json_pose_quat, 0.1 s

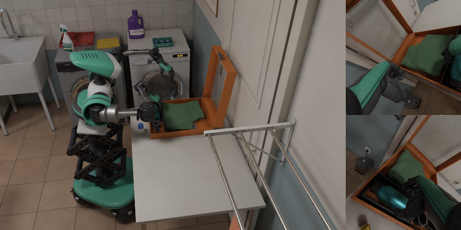R 412 87 80, -3 -2 -100, 100 4 -3, 58, tips 15 10 124, 21 83 125, 4 84 125, -13 83 122, -28 85 109. L 515 260 203, 0 -1 -100, -84 54 -1, 31, tips 15 -24 124, 21 -70 125, 4 -70 125, -12 -70 121, -28 -72 109. Base. Camera 370 -1726 1418, 7 78 -62, 99 -10 -1
{"right": {"position": [0.412, 0.087, 0.080], "rotation": [0.003, -0.692, -0.722, 0.020], "gripper": 0.058, "thumb": [0.015, 0.010, 0.124], "index": [0.021, 0.083, 0.125], "middle": [0.004, 0.084, 0.125], "ring": [-0.013, 0.083, 0.122], "little": [-0.028, 0.085, 0.109]}, "left": {"position": [0.515, 0.260, 0.203], "rotation": [0.002, 0.478, -0.878, 0.005], "gripper": 0.031, "thumb": [0.015, -0.024, 0.124], "index": [0.021, -0.070, 0.125], "middle": [0.004, -0.070, 0.125], "ring": [-0.012, -0.070, 0.121], "little": [-0.028, -0.072, 0.109]}, "base": [0.000, 0.000, 0.000]}

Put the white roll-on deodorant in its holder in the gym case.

{"right": {"position": [0.411, 0.088, 0.082], "middle": [0.004, 0.083, 0.125], "little": [-0.028, 0.086, 0.109]}, "left": {"position": [0.515, 0.260, 0.206]}}
